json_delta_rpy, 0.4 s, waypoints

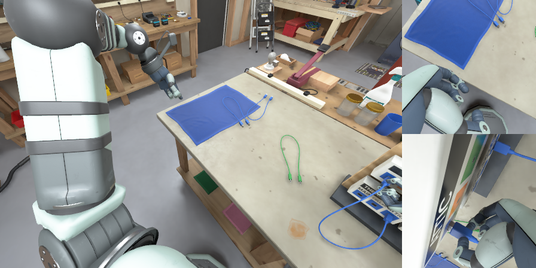R 609 -307 203, 74 67 -6, -5 -3 -100, 3, tips 14 28 91, 15 48 92, 5 38 53, -8 36 47. L 459 330 352, -19 -80 -57, -58 -38 72, 19, tips 14 -17 90, 14 -62 91, 5 -36 63, -8 -34 56. Base. Head 32 49. Camera 118 42 684, 56 35 -75, 53 -85 0

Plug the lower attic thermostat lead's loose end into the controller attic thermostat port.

{"right": {"position": {"x": 8.2, "y": -3.5, "z": 2.7}, "rotation": {"roll": 1.2, "pitch": 3.3, "yaw": -0.6}, "grip": 0.00, "thumb": {"thumb_x": 5.0, "thumb_y": 27.9, "thumb_z": -21.0}, "index": {"index_x": 6.4, "index_y": -26.0, "index_z": -23.7}, "middle": {"middle_x": 0.0, "middle_y": -1.0, "middle_z": 1.2}, "ring": {"ring_x": 0.0, "ring_y": -0.9, "ring_z": -0.1}}, "left": {"position": {"x": 1.9, "y": -0.2, "z": -0.8}, "rotation": {"roll": 0.0, "pitch": 0.4, "yaw": 0.0}, "thumb": {"thumb_x": 0.0, "thumb_y": 0.2, "thumb_z": 0.0}, "index": {"index_x": -0.1, "index_y": 0.0, "index_z": -0.1}, "middle": {"middle_x": 0.0, "middle_y": 0.0, "middle_z": 0.1}, "ring": {"ring_x": 0.0, "ring_y": 0.1, "ring_z": 0.0}}, "base": {"forward": 0.2, "left": 0.3, "turn_left": 0.0}, "head": {"pan": -0.2, "tilt": 0.0}}
